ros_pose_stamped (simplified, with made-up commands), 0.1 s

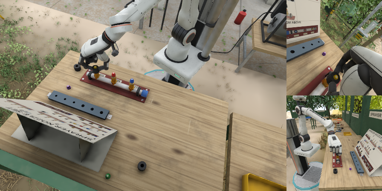R 609 -183 89, 1 1 -100, 64 -77 -1, 15, tips 25 41 154, 25 90 156, 9 64 89, -15 61 80, -31 60 72. Camera 946 340 767, -47 -29 -83, -64 76 9
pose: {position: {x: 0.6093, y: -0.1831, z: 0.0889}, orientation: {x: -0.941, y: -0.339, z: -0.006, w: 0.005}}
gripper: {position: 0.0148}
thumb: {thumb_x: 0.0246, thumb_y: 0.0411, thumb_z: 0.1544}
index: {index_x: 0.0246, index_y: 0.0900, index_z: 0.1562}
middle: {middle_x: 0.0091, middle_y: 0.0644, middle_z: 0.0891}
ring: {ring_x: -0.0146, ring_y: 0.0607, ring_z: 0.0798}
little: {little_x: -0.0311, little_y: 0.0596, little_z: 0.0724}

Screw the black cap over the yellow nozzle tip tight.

pose: {position: {x: 0.6088, y: -0.1828, z: 0.0882}, orientation: {x: -0.984, y: -0.177, z: 0.000, w: 0.001}}
gripper: {position: 0.0000}
thumb: {thumb_x: 0.0255, thumb_y: 0.0548, thumb_z: 0.1492}
index: {index_x: 0.0269, index_y: 0.0765, index_z: 0.1506}
middle: {middle_x: 0.0091, middle_y: 0.0645, middle_z: 0.0891}
ring: {ring_x: -0.0149, ring_y: 0.0607, ring_z: 0.0794}
little: {little_x: -0.0304, little_y: 0.0594, little_z: 0.0729}
